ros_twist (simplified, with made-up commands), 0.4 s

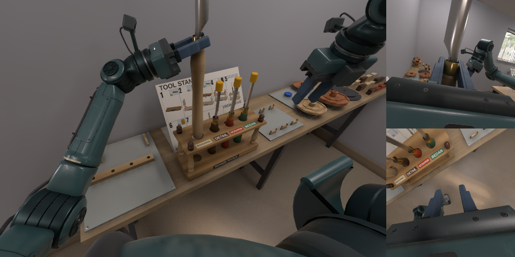R 305 -442 312, 26 -6 -96, -26 -97 -1, 36. L 468 -226 429, -16 -94 31, -99 17 0, 26. Base. Head -25 42. Camera 106 -35 524, 67 -31 -67, -42 -91 0

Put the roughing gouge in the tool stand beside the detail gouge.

right_twist: {linear: {x: 0.000, y: 0.000, z: 0.000}, angular: {x: 0.00, y: 0.00, z: 0.00}}
right_gripper: {position: 0.036}
left_twist: {linear: {x: 0.000, y: 0.001, z: -0.128}, angular: {x: 0.00, y: 0.00, z: 0.00}}
left_gripper: {position: 0.020}
cmd_vel: {linear: {x: 0.000, y: 0.000}, angular: {z: 0.000}}
head: {pan: 0.00, tilt: 0.00}
